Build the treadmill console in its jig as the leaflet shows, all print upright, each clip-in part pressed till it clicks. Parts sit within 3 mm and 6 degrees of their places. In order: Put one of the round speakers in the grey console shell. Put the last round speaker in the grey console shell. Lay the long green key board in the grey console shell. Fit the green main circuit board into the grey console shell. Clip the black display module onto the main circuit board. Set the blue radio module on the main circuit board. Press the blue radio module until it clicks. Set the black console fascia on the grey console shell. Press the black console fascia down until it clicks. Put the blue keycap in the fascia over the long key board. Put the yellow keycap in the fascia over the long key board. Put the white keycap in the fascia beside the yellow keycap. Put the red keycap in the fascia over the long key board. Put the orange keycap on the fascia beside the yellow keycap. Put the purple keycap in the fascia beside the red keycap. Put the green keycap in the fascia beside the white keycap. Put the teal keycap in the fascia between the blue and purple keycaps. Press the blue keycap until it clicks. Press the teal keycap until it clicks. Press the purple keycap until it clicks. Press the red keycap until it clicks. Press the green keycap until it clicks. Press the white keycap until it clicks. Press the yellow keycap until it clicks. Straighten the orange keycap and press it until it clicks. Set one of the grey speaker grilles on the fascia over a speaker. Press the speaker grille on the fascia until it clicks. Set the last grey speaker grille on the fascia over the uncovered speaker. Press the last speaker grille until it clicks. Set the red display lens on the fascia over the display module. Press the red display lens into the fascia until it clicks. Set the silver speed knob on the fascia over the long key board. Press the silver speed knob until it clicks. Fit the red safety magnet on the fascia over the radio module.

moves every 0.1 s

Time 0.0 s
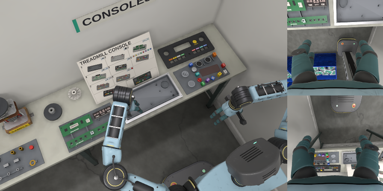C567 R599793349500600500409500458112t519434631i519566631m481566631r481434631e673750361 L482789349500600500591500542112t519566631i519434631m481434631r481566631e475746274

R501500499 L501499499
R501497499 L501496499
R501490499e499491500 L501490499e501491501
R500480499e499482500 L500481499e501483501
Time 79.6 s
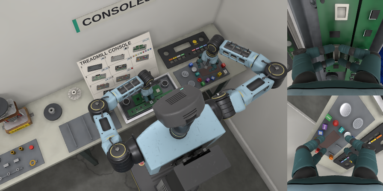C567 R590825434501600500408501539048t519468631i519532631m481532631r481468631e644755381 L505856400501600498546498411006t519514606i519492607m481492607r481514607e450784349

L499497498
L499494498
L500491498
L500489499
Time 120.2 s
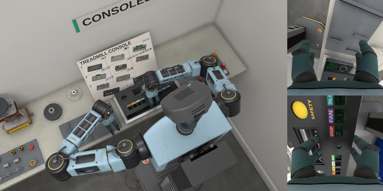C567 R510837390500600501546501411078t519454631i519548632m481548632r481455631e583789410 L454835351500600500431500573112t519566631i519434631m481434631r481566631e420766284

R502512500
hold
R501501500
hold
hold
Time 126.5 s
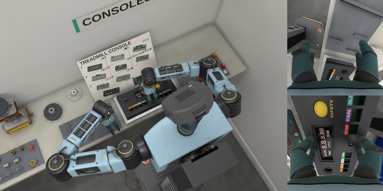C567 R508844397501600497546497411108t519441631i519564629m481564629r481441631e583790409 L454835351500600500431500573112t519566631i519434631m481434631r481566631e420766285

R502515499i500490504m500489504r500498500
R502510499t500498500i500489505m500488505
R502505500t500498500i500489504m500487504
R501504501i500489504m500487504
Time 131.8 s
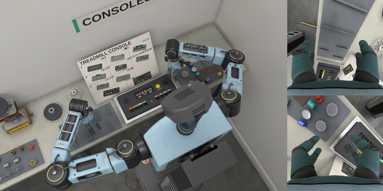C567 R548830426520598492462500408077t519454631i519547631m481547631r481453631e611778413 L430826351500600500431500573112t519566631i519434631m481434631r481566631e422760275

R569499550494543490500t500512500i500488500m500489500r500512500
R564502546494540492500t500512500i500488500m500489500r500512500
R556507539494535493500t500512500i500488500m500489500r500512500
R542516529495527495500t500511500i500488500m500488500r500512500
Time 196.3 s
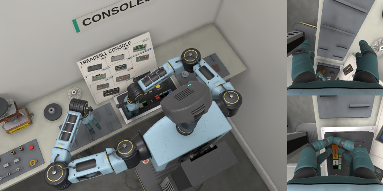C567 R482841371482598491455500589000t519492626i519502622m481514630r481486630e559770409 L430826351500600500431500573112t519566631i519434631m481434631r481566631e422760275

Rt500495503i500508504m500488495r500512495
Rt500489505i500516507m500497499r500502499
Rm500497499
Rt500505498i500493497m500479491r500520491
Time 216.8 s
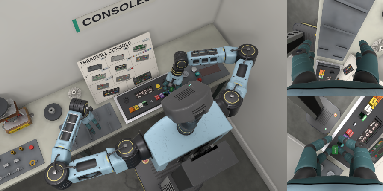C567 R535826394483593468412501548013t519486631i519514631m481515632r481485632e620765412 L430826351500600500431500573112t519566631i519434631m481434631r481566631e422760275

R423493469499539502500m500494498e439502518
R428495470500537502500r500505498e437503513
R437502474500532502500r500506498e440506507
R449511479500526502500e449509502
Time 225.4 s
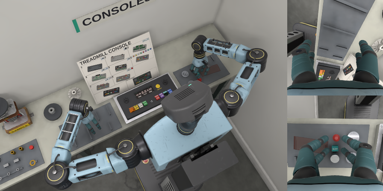C567 R585843430518593467412499452031t519477631i519524631m481523631r481477631e632764405 L430826351500600500431500573112t519566631i519434631m481434631r481566631e422760275

R500516499
R500515499
R501510499
Rt500506500i500495500m500495500r500505500
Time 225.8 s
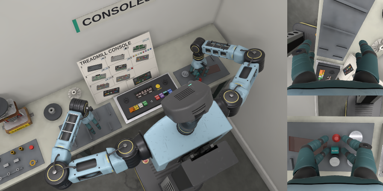C567 R585848430519593467412501452031t519477631i519524631m481523631r481477631e631766406 L430826351500600500431500573112t519566631i519434631m481434631r481566631e422760275

hold
Ri500495500m500495500r500505500
Rt500503500i500495500m500495500r500505500
Rt500507498i500490497m500490497r500510497
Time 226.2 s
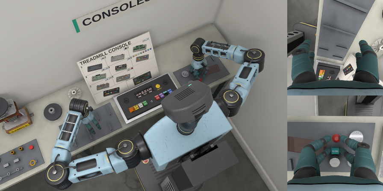C567 R585848430518593467412501452020t519483631i519519631m481519631r481482631e631766406 L430826351500600500431500573112t519566631i519434631m481434631r481566631e422760275

Rt500514494i500480491m500479491r500521491
R500497499t500499500i500499500m500498500r500502500
R500486499t500496501i500505502
R500474499t500492503
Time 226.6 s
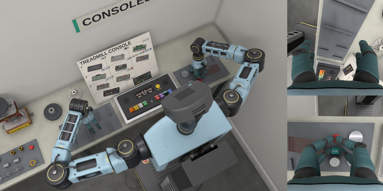C567 R585847430518593467412501452008t519487630i519510629m481518631r481482631e631766406 L430826351500600500431500573112t519566631i519434631m481434631r481566631e422760275

R499464499500502501500
R497461498501506501500m500497500
R491466496503514502500r500503499
R486473495505524502500m500496499r500504499
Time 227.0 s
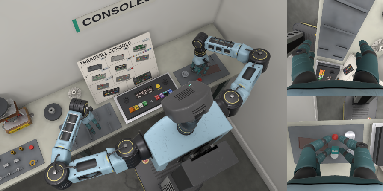C567 R583835429515594468409500458016t519484631i519516631m481518632r481482632e635763404 L430826351500600500431500573112t519566631i519434631m481434631r481566631e422760275

R480482494507534502500
R476489492509540502500
R473493491510544501500
R472495490511545500500m500496498r500505498
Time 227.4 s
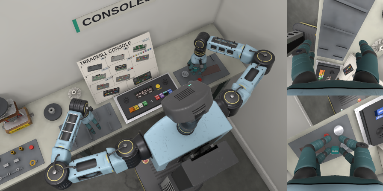C567 R575830427501597475400501501016t519484631i519516631m481517632r481482632e638761401 L430826351500600500431500573112t519566631i519434631m481434631r481566631e422760275

R471495491510546499500e502496499
R471496490509546498500m500495498
R472496489507546497500r500505498
R472496488505547497500
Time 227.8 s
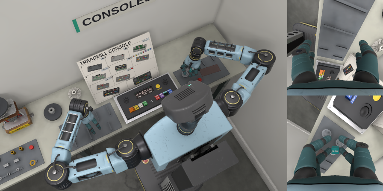C567 R565829425493599488416501554016t519484631i519516631m481517631r481483631e638761401 L430826351500600500431500573112t519566631i519434631m481434631r481566631e422760275

R473496487503547498500r500506498
R473496486502547499500m500494498r500506499
R474496484501547500500
R474496483500547502500m500493498e486499510
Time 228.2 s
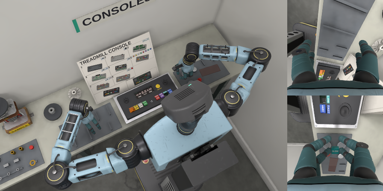C567 R555827420491600496457500590016t519484631i519516631m481517631r481483631e633761405 L430826351500600500431500573112t519566631i519434631m481434631r481566631e422760275

R476496482499547504500
R476496481499547506500r500507498
R478496480500547508500
R478496479502546510500m500493498
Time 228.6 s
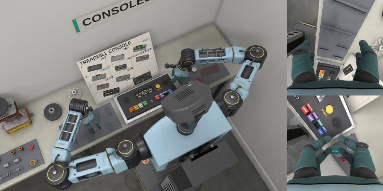C567 R546826414485599502513500599016t519484631i519516631m481517631r481483632e630761407 L430826351500600500431500573112t519566631i519434631m481434631r481566631e422760275

R479496478503546511500
R478496477504545511500m500492498
R479499478505544510500r500508497
R480501480506541508500e466511515
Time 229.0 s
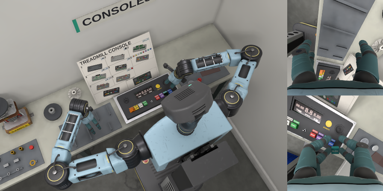C567 R538825407479596518562500578016t519484631i519516631m481517631r481483632e625764410 L430826351500600500431500573112t519566631i519434631m481434631r481566631e422760275

R484505483506532506500e469515513
R488508487505523504500e475540502
R492511490504517503500r500508497e484565488
R496518493502514502500m500491497e491568480
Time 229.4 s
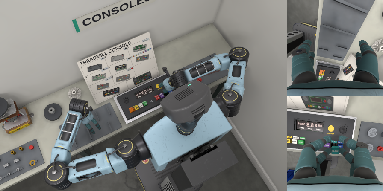C567 R533827403481593530584500554016t519484631i519516631m481517632r481483631e615776412 L429826351500600500431500573112t519566631i519434631m481434631r481566631e422760275

R498526496502511502500e496553479
R500528498e500533483
R501523498r500509497e502520488
R501514499m500490497e502511493
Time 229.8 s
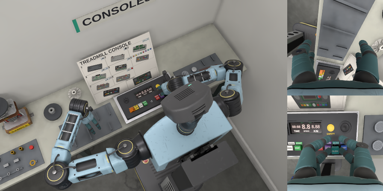C567 R532836402483593533589500546016t519484631i519516631m481517631r481483631e614791406 L430826351500600500431500573112t519566631i519434631m481434631r481566631e422760275

hold
hold
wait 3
Rm500490496
Rm500489496r500510497
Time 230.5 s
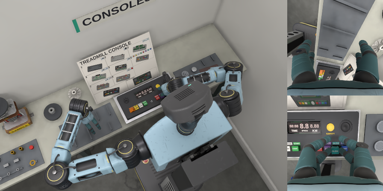C567 R532837402483593533589500546016t519484631i519516631m481517631r481483631e615792405 L430826351500600500431500573112t519566631i519434631m481434631r481566631e422760275

hold
hold
R501501500
R502503500500501500500e501505496
R502504501r500511496e502508493
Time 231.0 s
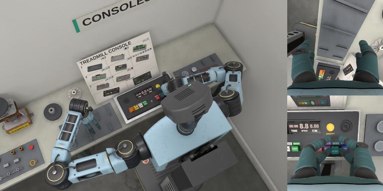C567 R532838402483593533589500546016t519484631i519516631m481517631r481483631e615792405 L430826351500600500431500573112t519566631i519434631m481434631r481566631e422760275

R502505501500501500500m500489496e502509492
R502506501e502509493
R502508500e502508493
R501506499
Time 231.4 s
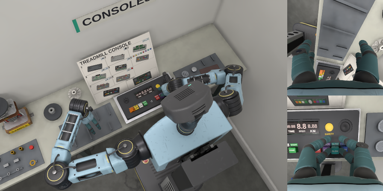C567 R532840402483593533589500545016t519484631i519516631m481517631r481483631e616796402 L430826351500600500431500573112t519566631i519434631m481434631r481566631e422760275

R501503499r500512496
hold
hold
Rm500488496
hold
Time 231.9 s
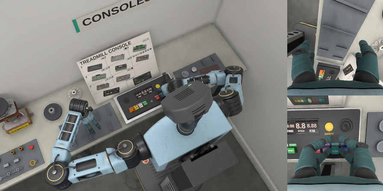C567 R532841402483593533589500545016t519484631i519516631m481517631r481483631e616796401 L430826351500600500431500573112t519566631i519434631m481434631r481566631e422760275

hold
Rt500492500i500509500m500498497r500503497
Rm500499497r500501497
Rm500500497r500500497
Rm500501498r500499498
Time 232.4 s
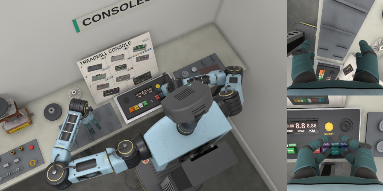C567 R532841402483593533589500545031t519477631i519523631m481518629r481482629e616796401 L430826351500600500431500573112t519566631i519434631m481434631r481566631e422760275

Ri500501500m500502499r500498499
Rm500503500r500497500
Rm500504501r500496501
Rm500505502r500495502
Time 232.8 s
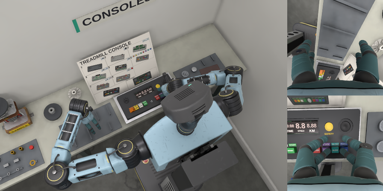C567 R532841402483593534589500545033t519476631i519525631m481520629r481480629e616796401 L430826351500600500431500573112t519566631i519434631m481434631r481566631e422760275

R501498500m500504502r500496502
R501494500
R502491500t500505500i500496500m500497501r500503501
R503490501498500499500
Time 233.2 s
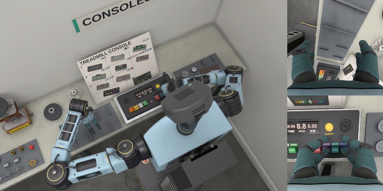C567 R532839402483593534589500545032t519476631i519524631m481524631r481476631e616796402 L430826351500600500431500573112t519566631i519434631m481434631r481566631e422760275

R505492502497500499500i500496500m500496500r500504500
R507495504496500498500t500505500i500496500m500495500r500505500
R508498505496500498500t500505500i500496500m500495500r500505500
R509499506495500498500i500496500r500505500
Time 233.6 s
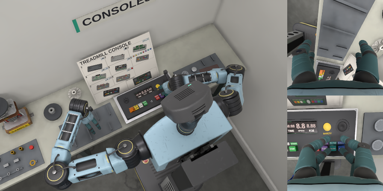C567 R534837403485594530589500545020t519483631i519519631m481518631r481482631e617794402 L430826351500600500431500573112t519566631i519434631m481434631r481566631e422760275

R509499505495500498500t500505500i500496500m500495500r500505500
R509499505495499497500t500505500i500496500m500495500r500505500
R508501504496499497500i500496500m500495500r500505500
R507505504496499498500t500505500i500496500m500495500r500505500
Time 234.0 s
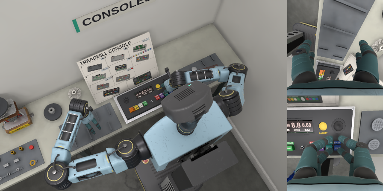C567 R537837405487596524589500546012t519488631i519515631m481514631r481486631e619792402 L430826351500600500431500573112t519566631i519434631m481434631r481566631e422760275

R505511503t500505500i500496500m500495500r500505500
R503517502t500505500i500496500m500495500r500505500
R502519500t500505500i500501500m500495500r500505500
R502517499t500503500m500495500r500505500
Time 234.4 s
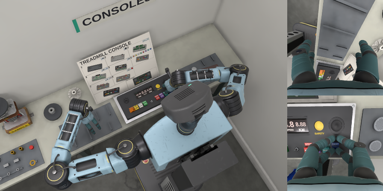C567 R538842406488597522589501546001t519494631i519511631m481507630r481493631e621793401 L430826351500600500431500573112t519566631i519434631m481434631r481566631e422760275

R502515499500500499500t500504498i500493498m500494498r500506498
Rt500515491i500474487m500476486r500524486
R502508499t500526481i500458469m500461468r500539468
R503495500t500529477i500457462m500458461r500543460
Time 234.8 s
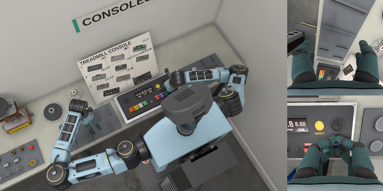C567 R538842406489597521589500546000t519498629i519508630m481505629r481495629e620793401 L429826350500600500431500573112t519566631i519434631m481434631r481566631e422760276

R496488497t500523483i500464471m500464471r500536471
R484487490t500517488i500471479m500472479r500529479e479505507
R479496486t500510493i500479487m500479487r500521487
R484510490t500504497i500488493m500488493r500512493
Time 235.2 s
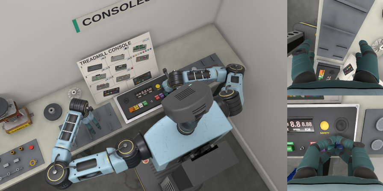C567 R534840404489597521589500546000t519498629i519507629m481505629r481495629e615795403 L430826351500600500431500573112t519566631i519434631m481434631r481566631e422760275

R493517496t500498500i500499498m500498498r500503498
R500517499t500496501i500503500m500502500r500499500
R502513499r500499500
Rr500498501
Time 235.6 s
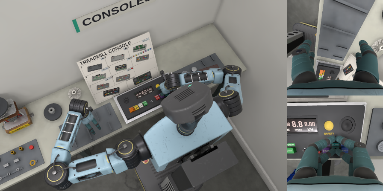C567 R532843403489597522589500546000t519494629i519509629m481506628r481495628e613796402 L430826350500600500431500573112t519566631i519434631m481434631r481566631e422760275

R502505499t500513493i500480489m500482490r500517490
R502493499t500527481i500463470m500467472r500532472
R496487496t500531473i500458457m500461457r500538457
R484486490t500526480i500464467m500466466r500534466
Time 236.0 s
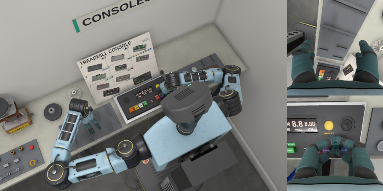C567 R531841403489597521589500546000t519497627i519506627m481505627r481496627e612797403 L429826351500600500431500573112t519566631i519434631m481434631r481566631e422760275

R479496487t500520486i500471476m500472476r500528476
R485509491t500492504i500508504m500512505r500488505e483506500
R494517496t500491504m500513505r500487505e495503498
R500516499i500509504
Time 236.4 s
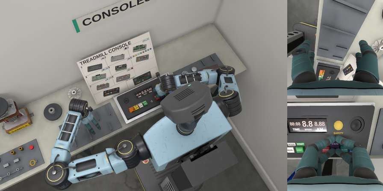C567 R526842399489597522589500546000t519493629i519509629m481509628r481492628e606799403 L429826351500600500431500573112t519566631i519434631m481434631r481566631e422760275

R502512499t500496502i500504502m500508503r500493503
R502512500i500500501m500507503
R502505500t500497500i500503500m500511503r500489503
R502493500t500512493i500480489m500489494r500511494
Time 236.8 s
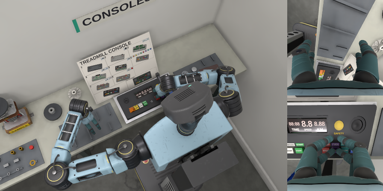C567 R526843399489597521589500546009t519488631i519513631m481510627r481492627e606799403 L430826350500600500431500573112t519566631i519434631m481434631r481566631e422760276

R495487496t500526482i500462471m500470478r500529478
R484486490t500534474i500454455m500459462r500540462
R479496487t500525481i500464466m500466469r500533469
R485510491t500520486i500470474m500472477r500527477
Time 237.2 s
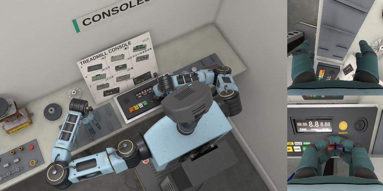C567 R521839397489597521589500546000t519495626i519504626m481505625r481496625e600800403 L430826351500600500431500573112t519566631i519434631m481434631r481566631e422760275

R494517496t500514491i500477482m500479485r500521485
R500517499t500508495i500484489m500487491r500513491
R502511500t500502498i500493495m500495497r500504497
R502509500t500497501i500503500m500505502r500495502
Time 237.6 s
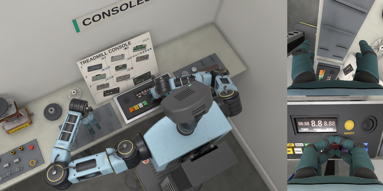C567 R519843396489597521589500546000t519493627i519504626m481506624r481496624e599802402 L430826350500600500431500573112t519566631i519434631m481434631r481566631e422760275

Rt500492503i500510503m500512505r500487505e502499501
Rm500513506r500487506
Rt500502499i500497499m500504502r500496502
Rt500520489i500473483m500485490r500515490
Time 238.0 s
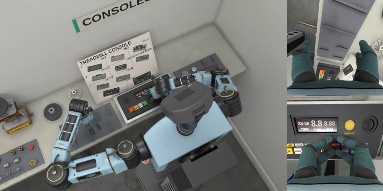C567 R519844396489597521589500546009t519487629i519512628m481507624r481494624e599801402 L429826351500600500431500573112t519566631i519434631m481434631r481566631e422760276

Rt500532477i500458462m500471472r500528472
Rt500527479i500463464m500470470r500530470
Rt500521485i500470474m500476480r500524480
Rt500515490i500477482m500483488r500517488
Rt500510495i500484489m500489495r500511495
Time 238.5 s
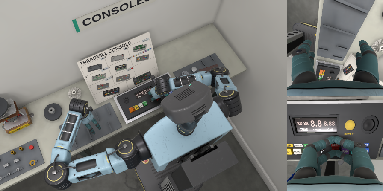C567 R519844396489597521589500546000t519494626i519504625m481505621r481496621e599801402 L430826351500600500431500573112t519566631i519434631m481434631r481566631e422760275

Rt500504498i500492495m500496500r500504500
R502496500t500498501i500501500m500504505r500496505
R502484500t500492504i500510504m500512508r500487508
R502481500t500491504i500511505m500513508r500487508
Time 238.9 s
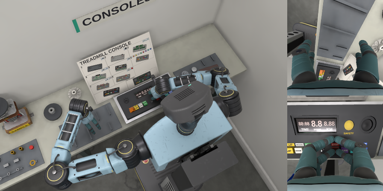C567 R519842396489597521589500546003t519489628i519508626m481512626r481490626e599801402 L430826351500600500431500573112t519566631i519434631m481434631r481566631e422760275

Rt500496502i500506503m500506504r500494504
R501501499t500516492i500480488m500479488r500521488
R501514500t500530480i500461468m500459468r500541468
R501521500t500532476i500458460m500457460r500542460
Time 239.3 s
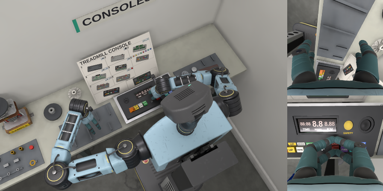C567 R519842396489597521589500546000t519494626i519504624m481505624r481496624e599801403 L430826351500600500431500573112t519566631i519434631m481434631r481566631e422760275

R501520500t500523483i500468471m500469473r500531473
R502514500t500517489i500475480m500476482r500524481
R502512500t500512493i500482487m500483489r500517489
R502501500t500506497i500489493m500490495r500509495e501499502
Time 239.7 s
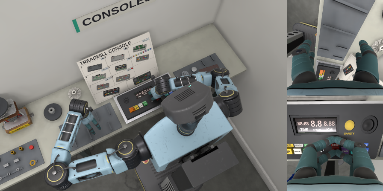C567 R519844396489597521589500546000t519494626i519504624m481506622r481496622e599801402 L430826350500600500431500573112t519566631i519434631m481434631r481566631e422760275

R502487500t500501500i500498499m500499501r500501501e498495505
R510481504t500494503i500507503m500508505r500492505
R521484509t500491504i500512505m500512506r500487506
R524499510
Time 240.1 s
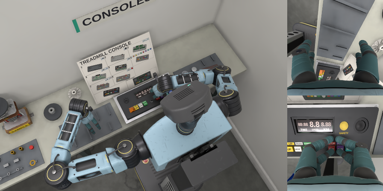C567 R523839398489597521589500546008t519487629i519511627m481513628r481488628e602799403 L429826351500600500431500573112t519566631i519434631m481434631r481566631e422760275

R516514507t500506498i500493497m500493497r500507497
R507521503t500524486i500469478m500468479r500532478
R501520501t500534474i500456458m500455459r500545458
R500514499t500525480i500465467m500466468r500534468
